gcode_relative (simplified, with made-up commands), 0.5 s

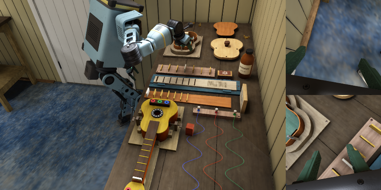R 295 -491 1035, 50 7 -87, 12 -99 0, 54. L 259 272 361, 38 -36 -85, -70 -72 -1, 110. Base. Camera -541 -1515 1825, 32 68 -66, 86 -51 -10

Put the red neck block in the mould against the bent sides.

T1 G91 G1 X-70.7 Y-95.0 Z-1.0 A-0.1 B-0.2 C-12.6 S53.7
